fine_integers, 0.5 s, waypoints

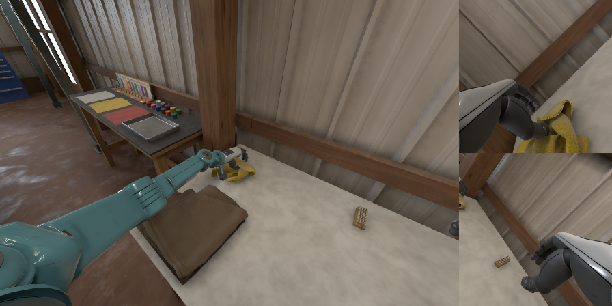R 501 -276 247, 37 7 -93, 91 16 37, 38, tips 16 20 124, 21 73 125, 4 73 126. L 732 294 66, 50 -18 -85, -80 29 -53, 36, tips 15 -21 125, 21 -72 125, 4 -72 125. Base. Head 28 36. Camera 142 41 588, 71 38 -59, 47 -88 0
50125,-27634,24704,18403,21966,4253,3798,1562,2039,12413,2117,7331,12545,416,7343,12552,73175,29390,6611,-15819,22460,-6465,3579,1486,-2145,12452,2141,-7242,12541,385,-7206,12505,0,0,0,4893,6266

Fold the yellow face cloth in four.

50124,-27630,24707,18403,21967,4255,3798,1555,2114,12411,2117,7341,12544,414,7321,12555,72904,29544,6430,-15816,22456,-6461,2872,1493,-2596,12452,2140,-6734,12542,387,-6776,12504,-1,0,0,4886,6266
